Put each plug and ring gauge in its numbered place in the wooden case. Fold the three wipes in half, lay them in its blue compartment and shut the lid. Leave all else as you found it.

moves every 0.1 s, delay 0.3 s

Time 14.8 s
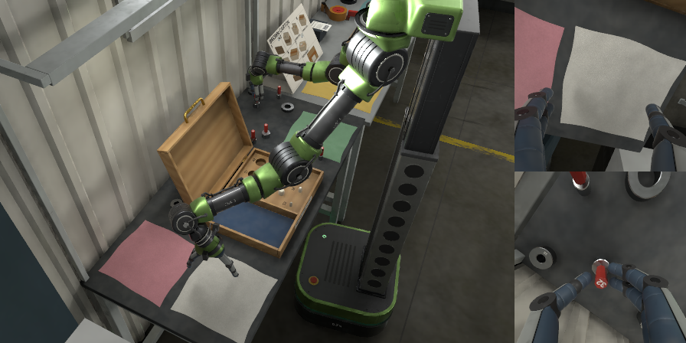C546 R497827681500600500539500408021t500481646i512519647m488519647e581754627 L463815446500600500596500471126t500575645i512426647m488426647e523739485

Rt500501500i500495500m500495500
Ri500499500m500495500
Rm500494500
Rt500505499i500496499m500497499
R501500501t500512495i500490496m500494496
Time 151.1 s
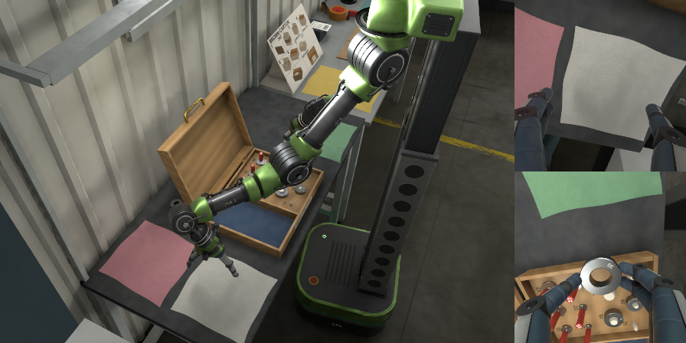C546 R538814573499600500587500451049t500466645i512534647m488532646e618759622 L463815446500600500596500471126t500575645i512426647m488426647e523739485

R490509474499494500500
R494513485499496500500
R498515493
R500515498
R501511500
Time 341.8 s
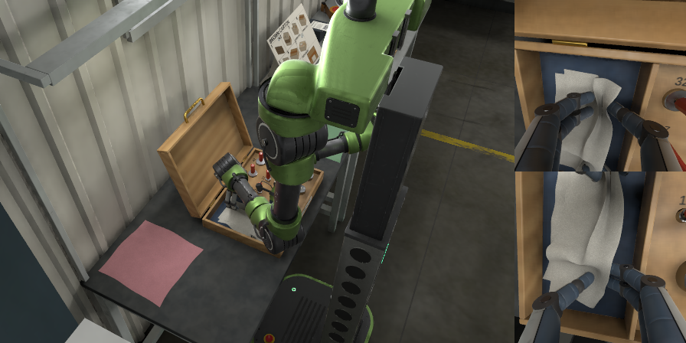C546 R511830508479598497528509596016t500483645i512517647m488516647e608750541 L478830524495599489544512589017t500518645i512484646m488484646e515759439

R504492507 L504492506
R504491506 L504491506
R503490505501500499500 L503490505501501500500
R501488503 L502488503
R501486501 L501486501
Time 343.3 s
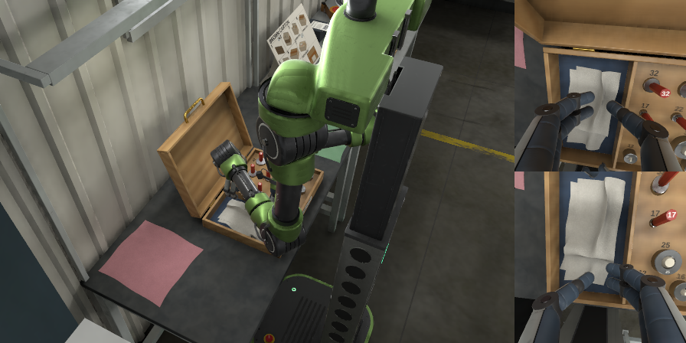C546 R511812506483598499531506595016t500483645i512517647m488516647e609749546 L478812523496600493545509589017t500518645i512484646m488484646e516759436

R500491492500501499500 L498491494
L499496497500500500500
hold
hold
hold
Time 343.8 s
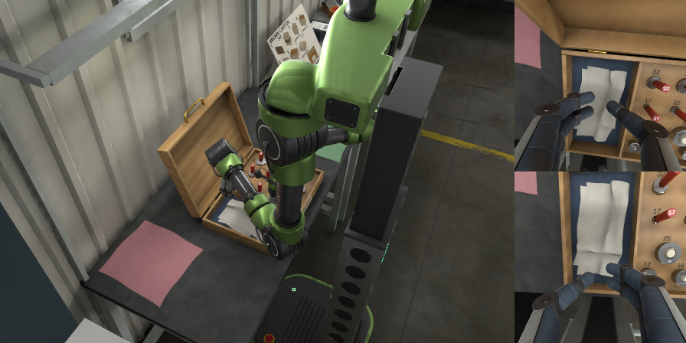C546 R511806501485599500535505594016t500483645i512517647m488516647e606750549 L476806519497600494545507589017t500518645i512484646m488484646e517759435

B500505500
B500517500
L500499498 B499532501
B499544501
B499550501
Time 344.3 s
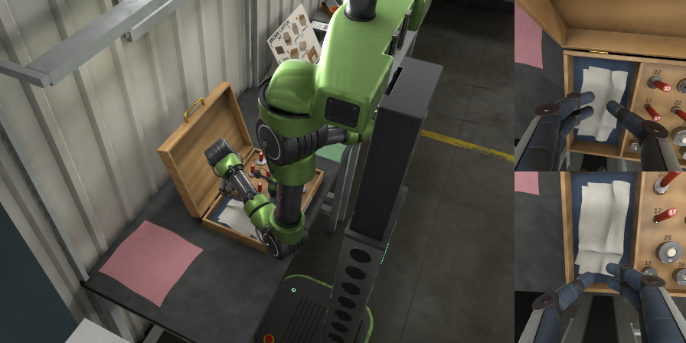C546 R510806500485599500535506594016t500483645i512517647m488516647e605750549 L475806518497600493545508589017t500518645i512484646m488484646e517759434

B499549501
B499541502
B500527501
R504500507 B500511500
hold
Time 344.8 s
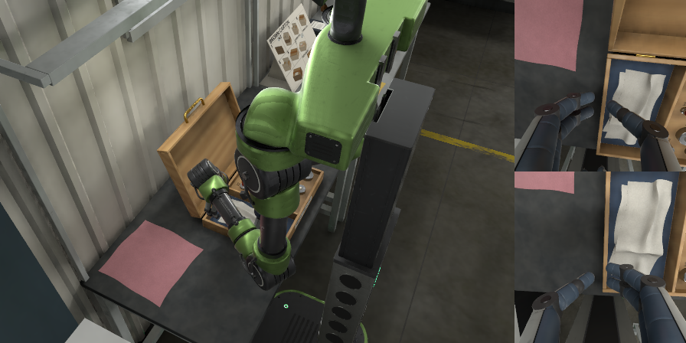C546 R498806476485599501534505594016t500483645i512517647m488516647e594750528 L464806494497600494545506589017t500518645i512484646m488484646e507759414

hold
hold
L499500495
hold
hold
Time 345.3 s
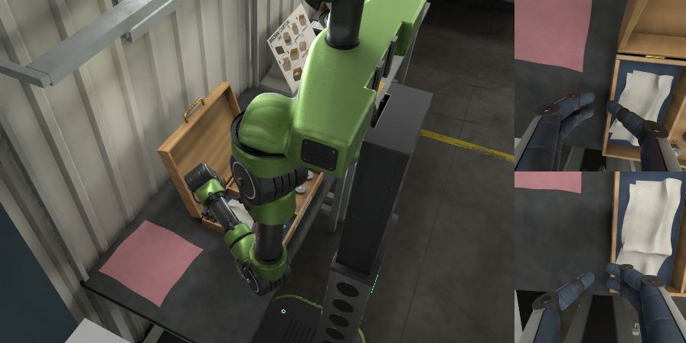C546 R498806475485599500535506594016t500483645i512517647m488516647e592750522 L463806492497600493545508589017t500518645i512484646m488484646e504759408

hold
hold
hold
hold
hold
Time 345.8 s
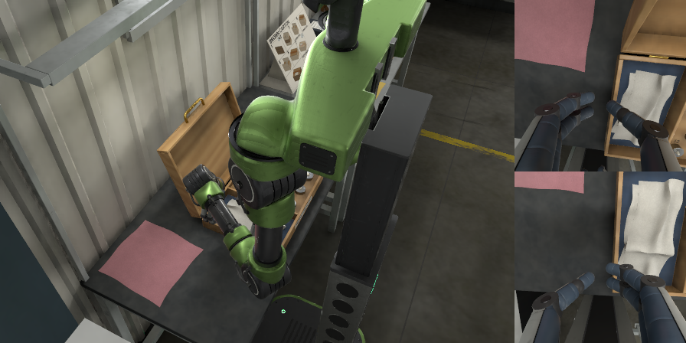C546 R497806473485599500534505594016t500483645i512517647m488516647e591750522 L462806490497600494545507589017t500518645i512484646m488484646e504759407

hold
R498500497t500496500i500504500m500505500 L498500497t500505500i500495500m500495500
R497500496t500487500i500512500m500513500 L496500496t500513500i500487500m500487500
R493501493500501499500t500479500i500520500m500521500 L493501493t500521500i500479500m500479500
R490502490t500474500i500526500m500526500 L489502491t500525500i500474500m500474500
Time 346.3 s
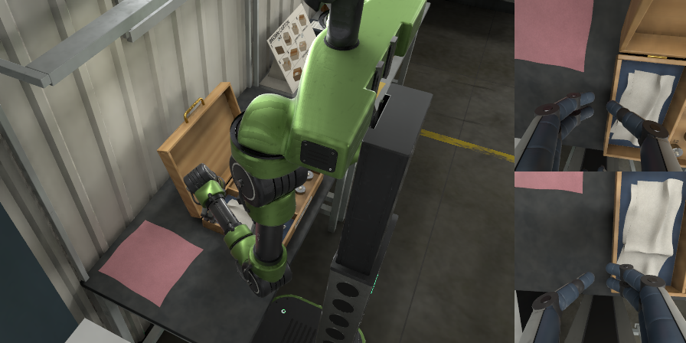C546 R497806473485599500534505594017t500482645i512517647m488516647e591750522 L462806491497600494545507589018t500518645i512483646m488483646e504759407

R485503486500501499500t500473500i500528500m500528500 L485503487501501500500t500527500i500472500m500472500
R481503483500502499500t500472500i500529500m500528500 L480504483501501499500t500528500i500472500m500471500
R478504481500502498500t500472500i500528500m500526500 L478504481501501499500t500525500i500474500m500474500
R477504479500502498500i500520499 L476504480i500483500
R477504479500502498500t500489499m500512499 L476504480501501500500t500511499i500489499m500489499
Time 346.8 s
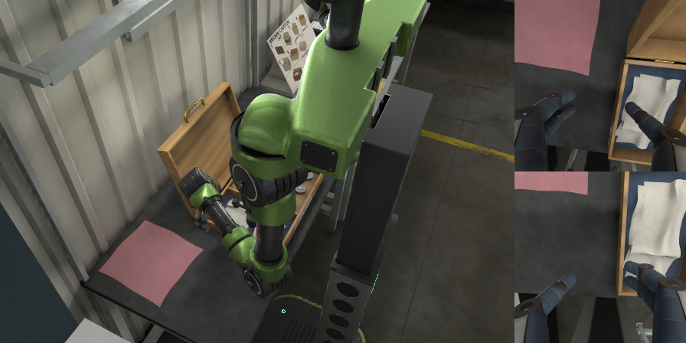C546 R493807470486599500536505593077t500452646i512547647m488547647e587752521 L458807488497600494545506589078t500549646i512453647m488453647e504759407

R477504480500502498500 L476504481502501500500
R477504482500502498500 L476505483
R477505485500502498500 L476505486t500501500
R477506489500502499500 L477506490
R477507493500502499500 L477507494500501500500
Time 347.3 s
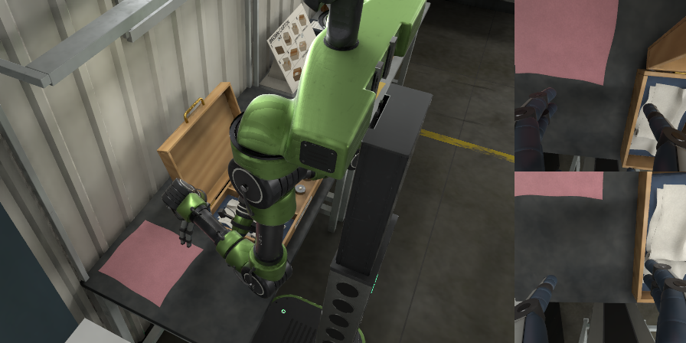C546 R483809462489599501539503592125t500428645i512570647m488570647e574757517 L448809479498600496546504589125t500572645i512430647m488430647e504759408

R476508498500502499500 L478509499
R476509502 L477509503
R476509504500502499500 L478509505501500500500
R477509505 L477509506501500500500
R477510505500502499500 L478509506
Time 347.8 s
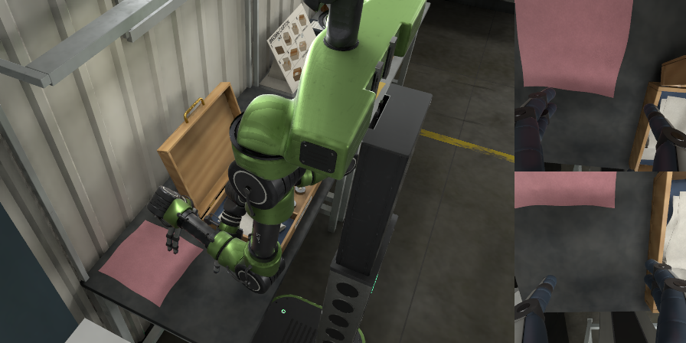C546 R473812458492600501541502591126t500428645i512571647m488571647e563759511 L437812477499600497547503588126t500572645i512429646m488429647e500759411

R477510506500502499500 L478509507500501500500
R476510506500502498500 L478509507
R476510506 L478510507501501500500
R476509505499501499500 L478510507
R476509505500501499500 L478510506
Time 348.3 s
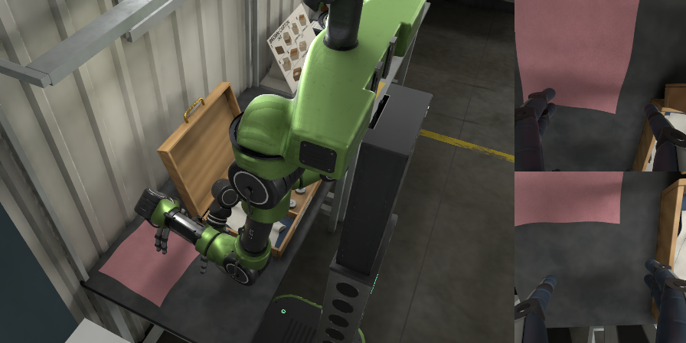C546 R462816461494600501544502590126t500428645i512571647m488571647e555759507 L427816479499600498548502588126t500572645i512429646m488429647e492758416

R477509505500502499500 L478509506
R476510506500502499500 L478509506
R476510506500502499500 L477509507
R476510506 L477510507501501500500
R476509506500502499500 L478510507
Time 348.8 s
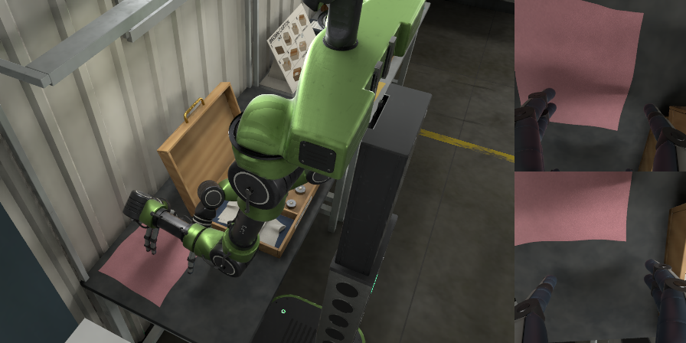C546 R452821463496600501546501589126t500428645i512571647m488571647e545759504 L418821482499600499548501588126t500572645i512429646m488429647e483756421

R477509505 L478509507
R477509505500502499500 L478509506
R477510506500501499500 L478509506
R478510505500501499500 L480509506
R481510505500501499500 L482509506500501500500
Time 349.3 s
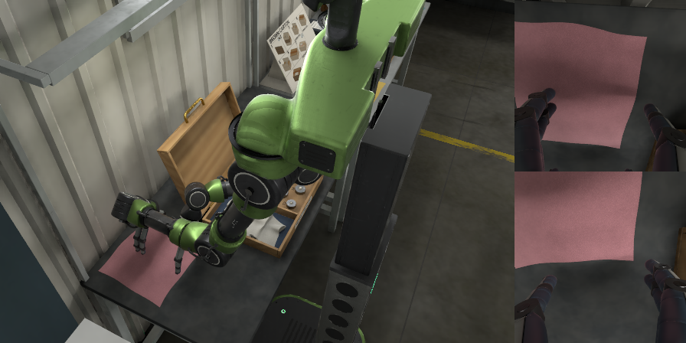C546 R440826465499600501548500588126t500428645i512571647m488571647e533757501 L407826485500600499549501587126t500572645i512429646m488429647e471752427

R485510504 L486510505
R489510503500501500500 L490510503
R493510502500501500500 L495510502
R498510501 L498510501
R500510500 L500510500
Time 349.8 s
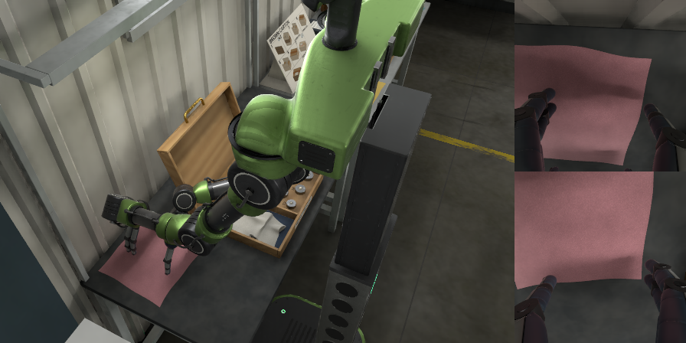C546 R433830467500600501549499587126t500428645i512571647m488571647e525755500 L399830488500600499550500587126t500572645i512429646m488429647e463747431

R501510500 L500509500
R501509500 L501508500
R501507500 L501507500
R501505500 L501505500
R501503500 L501503500
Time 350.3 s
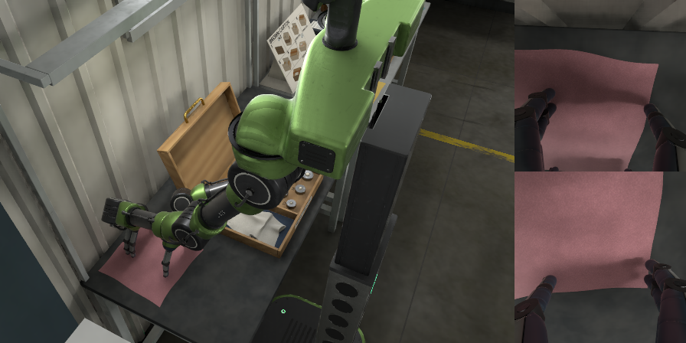C546 R431834468501600501550499587126t500428645i512571647m488571647e521754500 L398834488500600499550500587126t500572645i512429646m488429647e459744434

hold
R501500500 L502500500
hold
hold
hold
hold
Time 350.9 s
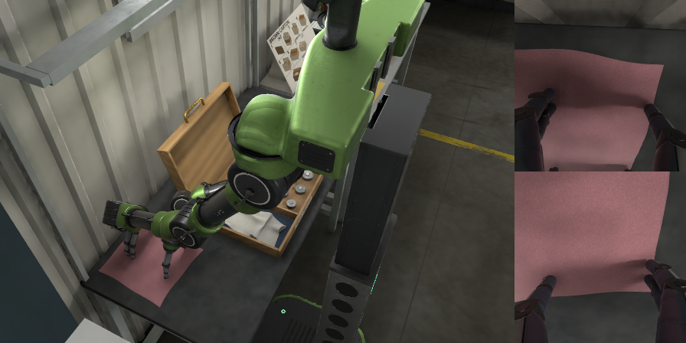C546 R431836468500600501550499587126t500428645i512571647m488571647e520753499 L398837488500600499550501587126t500572645i512429646m488429647e457743434

hold
L502498500
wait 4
R502501501 L502501501501500500500
R502503502 L502503502
R502504502 L502504501
R502504502 L502504501
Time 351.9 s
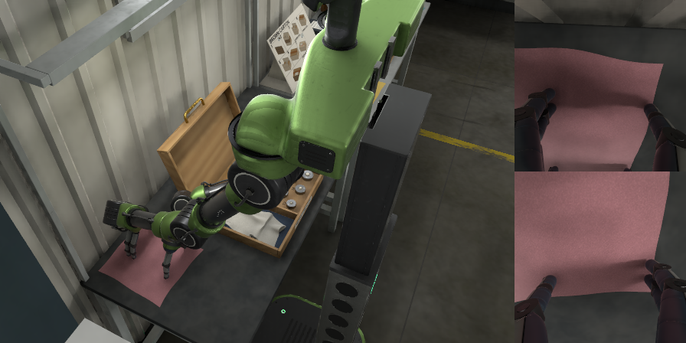C546 R431836468500600501550499587126t500428645i512571647m488571647e520753500 L398836488500600499550500587126t500572645i512429646m488429647e458743434

R501504501499500500500 L502503500
L502504500
L501503500
hold
R501502501500500500500 L501502499i500500501
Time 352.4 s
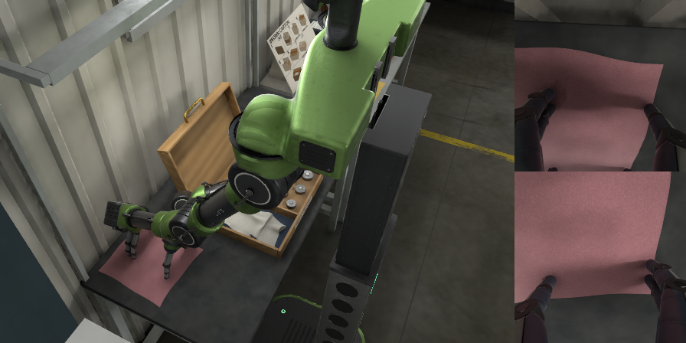C546 R431838468500600501550500587126t500427645i512571647m488571647e520753500 L398838489500600500550500587126t500572645i512429646m488429646e457743435

Lm500501501
hold
hold
hold
R502502502t500506500i500495500m500495500 L502502501t500495500i500504500m500505500
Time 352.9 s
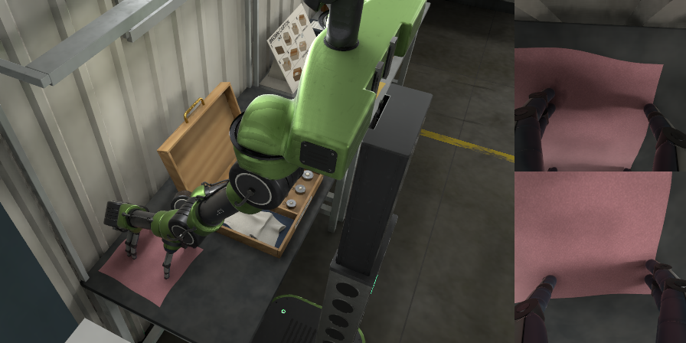C546 R431838468500600500550500587126t500428645i512571647m488571647e520753500 L398838489500600500550500587126t500572645i512429647m488429647e456742435

R503502503 L503502502
R504502504i500495500m500495500 L504502503t500494500
R504502505t500506501i500494501m500494501 L504502504t500493500i500506500m500506500
R504501505t500511503i500492502m500492502 L505501504t500495501m500506501
R504501505t500520503i500485503m500485503 L505501504t500496501i500507501m500506501
R504502505t500526503i500480503m500480503 L504501504t500493502i500505502m500506502
R504502505i500483502m500483502 L504501504t500486503i500510503m500512503
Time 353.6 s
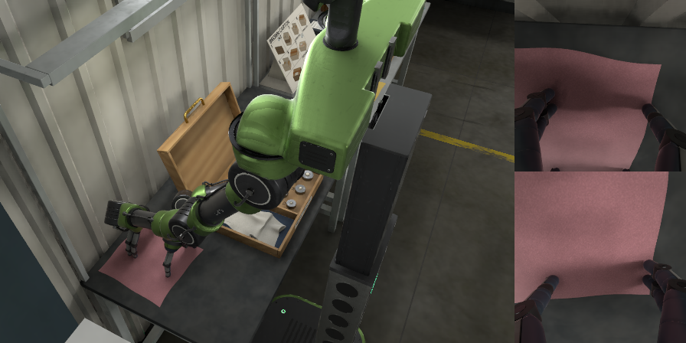C546 R432838469500600500550500587118t500432645i512567646m488567646e521753500 L399838489500600500550500587121t500568645i512429646m488431646e457742435

R505503505t500512500i500489501m500489501 L504502504t500481502i500514503m500516503
R505504504t500504499i500494499m500494499 L504502503t500485501i500512502m500513502
R505504504t500500499i500497499m500497499 L505503503t500491500i500509501
R505504504t500499499i500497499m500497499 L505503503500500500500m500507500
R505503504500500500500t500500499m500497499 L505503503t500499500i500505500
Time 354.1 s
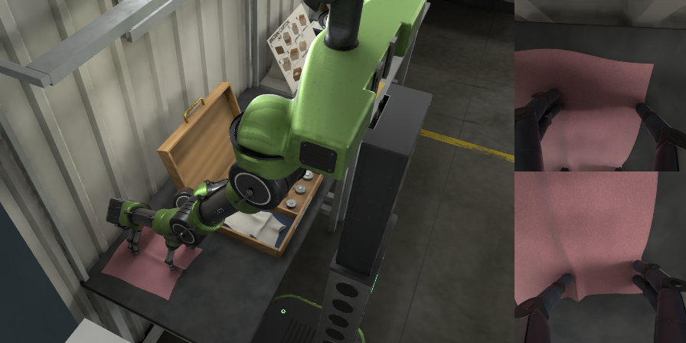C546 R433837471500600500550500587084t500452648i512553649m488553648e522754501 L400837491500600500550500587104t500558647i512436647m488437647e457742436

R505503505 L505503504t500501500m500505500
R505503505 L506503504
R505503505i500499500m500499500 L506503504t500503499i500503500m500503500
R505503504 L505503504
Rt500502500m500499500
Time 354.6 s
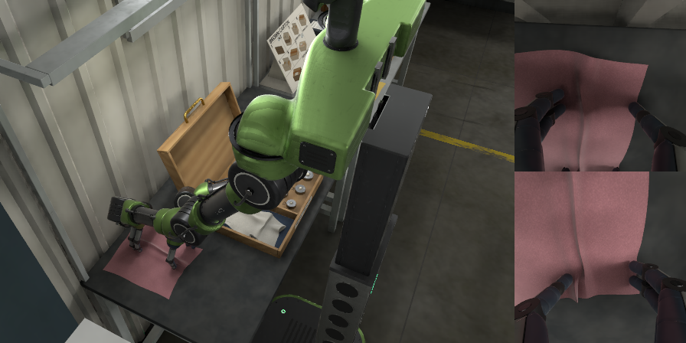C546 R433837472500600501550499587079t500452646i512548647m488548647e523754501 L400837493499600500550500587090t500549647i512442647m488443647e458743437

Ri500501500
Li500504500
Ri500501500
hold
Lm500505500
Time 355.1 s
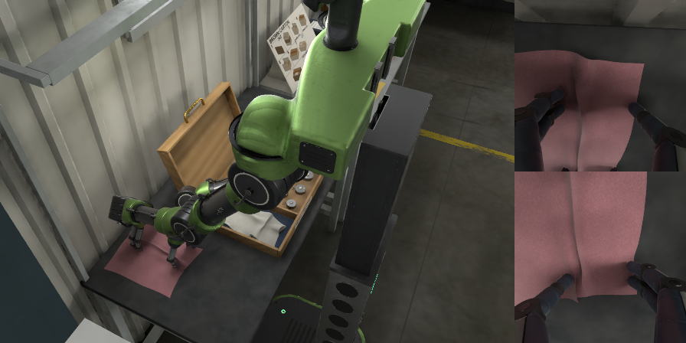C546 R434837473500600501550499587076t500452646i512544647m488546646e524755502 L401837494499600500550500587090t500549646i512441647m488442647e458742437

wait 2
Lt500502500i500503500
hold
R504502502500500499500t500506500i500499500m500497500 L504502501t500497500i500507501m500507501
R504503503t500512499i500494500m500493500 L504502502t500490500i500513501m500513501
R505503504t500519498i500489499m500488499 L505502503t500482499i500518501m500519501
R505503505i500489499m500488499 L505503503t500484498i500517500m500518500
Rt500511499 L505503503501500499500i500514500
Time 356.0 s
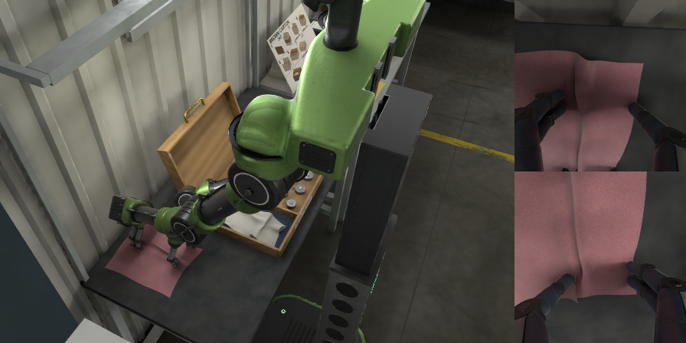C546 R434837473500600501550499587074t500453646i512544647m488545646e524755502 L401837494500600500550500587088t500549646i512443646m488444646e458742437

R503502501i500492500m500492500 L505503503i500512499m500513499
L505503504
Rt500500501m500496501 L506503504t500501501i500509500m500508500
Rt500499501i500495500 L506503504
Ri500496500 L506502504t500502501
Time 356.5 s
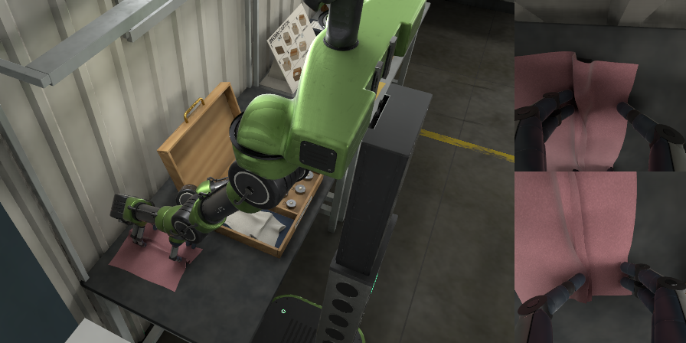C546 R435837475501600501550498587048t500470644i512536646m488535646e525755502 L402837495499600500550501587059t500532644i512454647m488457646e458742438

L506503504i500506500m500506500
L506503504t500513500i500499500m500497500
Lt500518500i500493500m500490500
L505503502i500492500m500490500
Lt500511500i500493500m500491500
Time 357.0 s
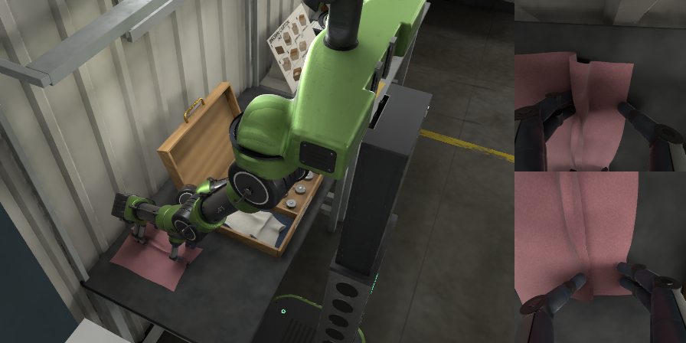C546 R435837475501600502550498587044t500471645i512531646m488534646e525755502 L403837497499600500550501587059t500533645i512457646m488458646e458742439

Lm500492501
Rt500498500
Li500497501
R500500499 L500500499500500500500t500500501i500500501
Lt500499500i500502500
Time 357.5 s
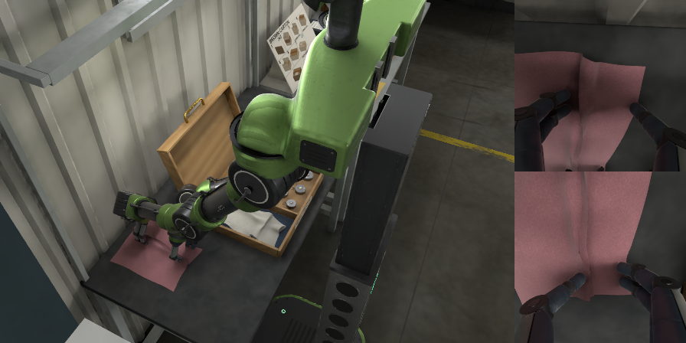C546 R435837475501600501550499587045t500470645i512531646m488533646e525755502 L403837498499600500550500587084t500551645i512449646m488451646e458742439

Li500503500m500493500
Rt500500501 Li500503500
Lm500495500
Li500501500m500497500
hold
Rt500499500i500501501m500499500 Lt500507500i500494500m500491499
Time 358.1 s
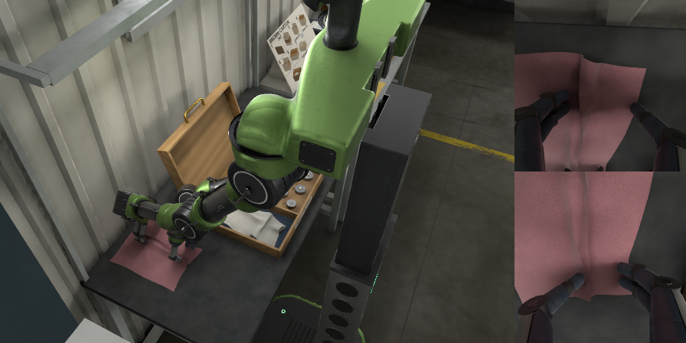C546 R435837475501600501550498587046t500469645i512531646m488533647e525755502 L403837498499600500550501587086t500551645i512449647m488448647e458742439

R502501501t500493500i500506501m500505500 L501501497t500515500i500485500m500481498
R503502503499500501500t500485500i500514500m500513500 L500502496t500518501i500483500m500474497
R504502504t500481500i500517500m500517500 L499502495t500513500i500480499m500485499
R504502504t500484500i500517500m500517500 L499502494t500507500i500482498m500498501
R504502504t500492500i500515500m500516500 L499502494i500485497m500506502
R504502505i500512499m500513499 L499500495
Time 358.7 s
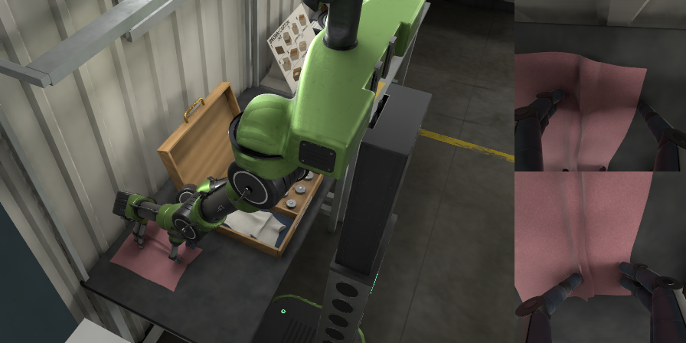C546 R435837475500600500550500587059t500461646i512536647m488537646e525755502 L403837498499600500550501587116t500567646i512440648m488426645e458742439

R504502505i500510499m500511499 L499500495t500497501i500499500m500503501
R505502505m500509499 L499500496t500491503i500509503m500506503
R505502505m500505500 L499500496t500484503i500515504m500509503
R504501505t500505500i500495501m500495501 L499500495t500484503i500515504m500510503
R504501505t500512500i500488501m500487501 L499501495
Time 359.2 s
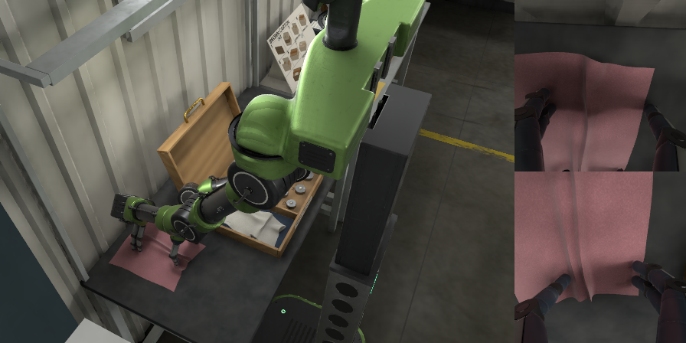C546 R436837476500600500550500587088t500449646i512554646m488553646e526755503 L402838496499600500550500587126t500571646i512424646m488430647e458742438

Rt500519499i500482501m500482501 L499502495t500494501i500507501m500506501
R503502503t500517499i500483500m500482500 Lt500499500i500503500m500502500
R502502502t500510498 L500503497t500502499i500500499m500500499
Rt500505499i500489499m500487499 Lt500503499i500498499m500498499
Rt500501500m500489499 Lt500504499m500498499
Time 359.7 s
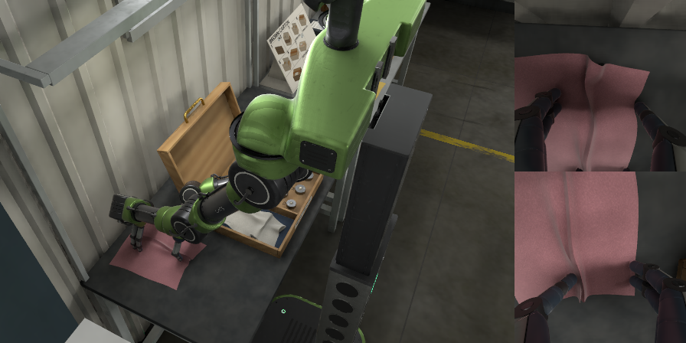C546 R437837479500600501550499587068t500462645i512547647m488547647e528756503 L401837494499600500550501587105t500559648i512437649m488437649e458742437

Rm500491500 L501502498t500503499i500498499
Rt500499501 Lt500503499m500497499
Lt500503499i500498499
Rm500494500
Rt500498500
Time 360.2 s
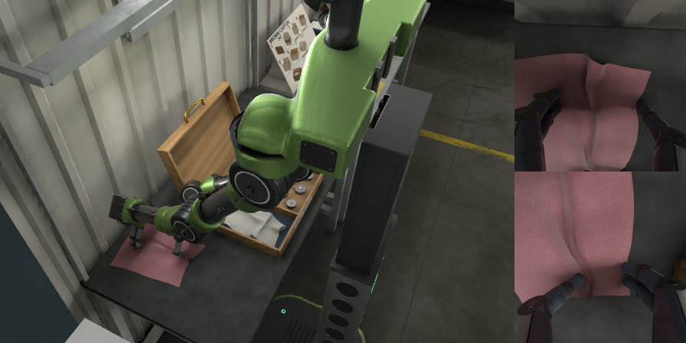C546 R437837479500600501550499587052t500469644i512536646m488538646e528756504 L401837494499600500550501587108t500562647i512436648m488437648e457742437

hold
R501500499t500494501i500503501m500498501 L501500499t500494501i500505501m500502500
R501498499t500484502i500514502m500509502 L501497499500500500500t500485501i500512502m500509501
R501494499500500500500t500474501i500524501m500519501 L501494499t500476502i500518503m500516502
R501490499t500476500i500524500m500521500 L502490499t500477500i500517501m500517501
R501486499m500517498 L502486499t500510498i500495498m500495498
R502484499i500507499m500508499 L501483499i500490497
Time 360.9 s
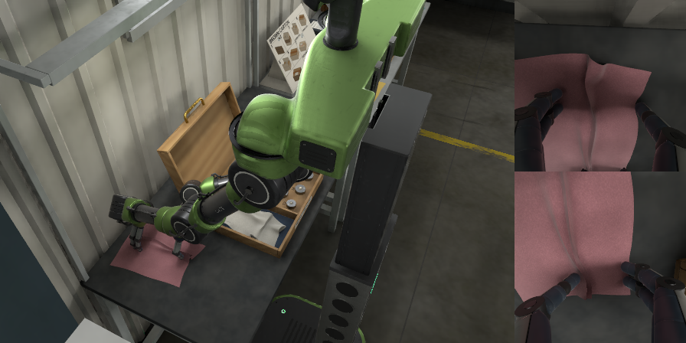C546 R437837479500600500550500587065t500459646i512541647m488541648e528756504 L401837494499600499550501587097t500556647i512441648m488441648e458742437

R502487499m500503499 L501486499
hold
L501497499
hold
hold
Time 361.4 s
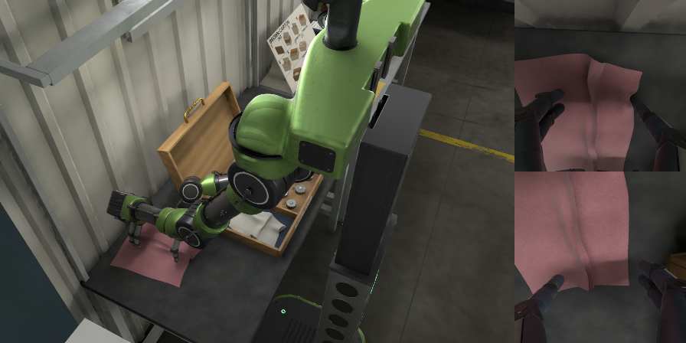C546 R437832479500600501550499587104t500439646i512560647m488561647e530756504 L401832494499600499550501587102t500560646i512441647m488440647e461745435

R501499499 L501498499
R500497497 L500497497
R499496495 L499496495
R497495492 L497495492
R495495488 L495495487
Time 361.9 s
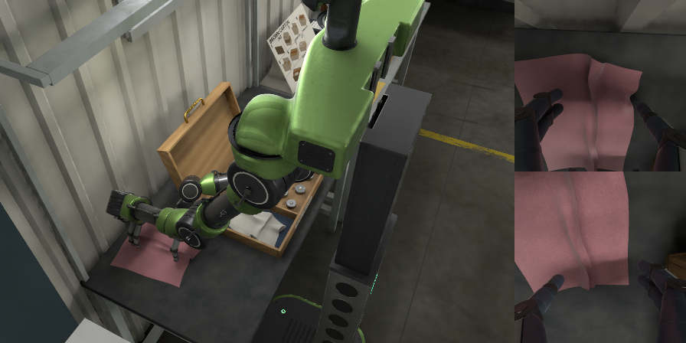C546 R437831479500600501550499587105t500439646i512561647m488561647e530756504 L401831493499600499550501587104t500561646i512440647m488440647e461745435

R493494483499499501500 L493495481499499500500
R492495478498499501500 L490496475498499501500
R491496474497499502500 L488497470498498501500
R490497472497499502500 L487497468498498501500
R490498471497498502500 L486498466497498501500
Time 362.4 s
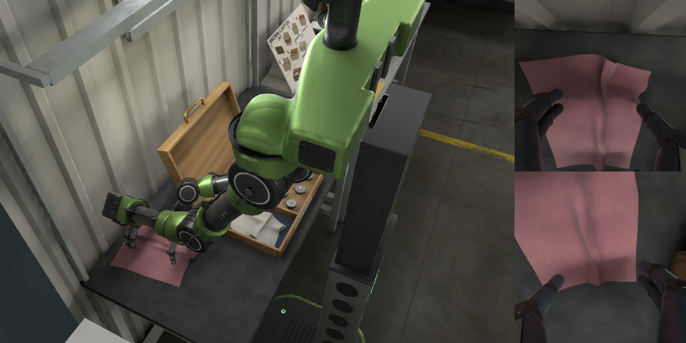C546 R435829473500600500549500587105t500439646i512561647m488561647e527756502 L398830487499600499549502587104t500561646i512440647m488440647e461746432

R489497470497498502500 L485498465497498502500
R490498470496498501500 L485499465497498502500
R490499472496498502500 L486499467
R491501475 L488500470497499501500
R494503480498499502500 L491503477
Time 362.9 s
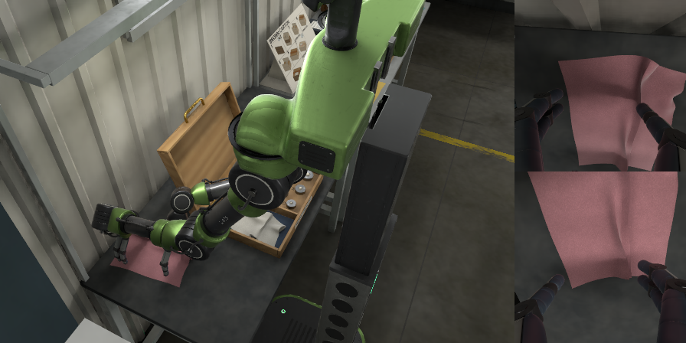C546 R430829462498600496547504588105t500439646i512561647m488561647e523754499 L392829474497600496547505588104t500561646i512440647m488440647e461747428

R496506487498499501500 L494506484498499501500
R498508493 L497509491
R500510497 L499510496
R501510499 L501510499
R501509500 L502509501
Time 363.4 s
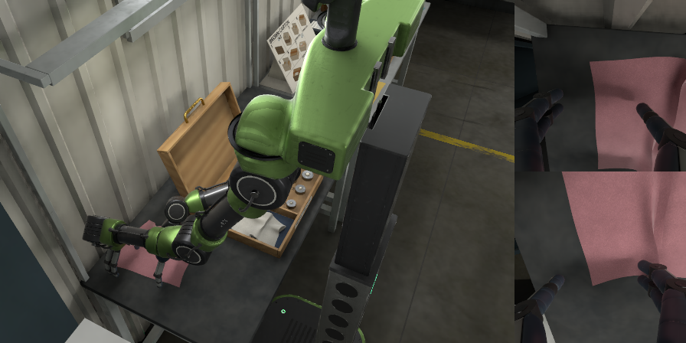C546 R426830453496600493545508589105t500439646i512561647m488561647e517752496 L387831464496600493545508589104t500561646i512440647m488439647e459747424

R501507500 L502507501
R501505500 L501504501
hold
L501500500
R502499501
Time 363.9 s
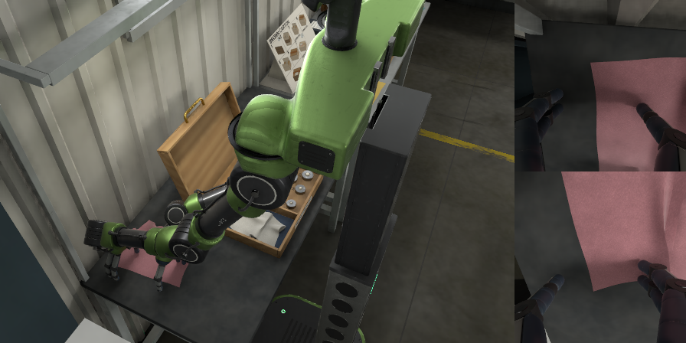C546 R426834452496600492545509589105t500439646i512561647m488561647e515750495 L387835463496600492545509589104t500561646i512440647m488440647e457746425

R502499501
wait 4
R501500500 L502500500
R501501500501500500500 L502501500
R501502500 L502502500
R501503500 L501502500
L501503500
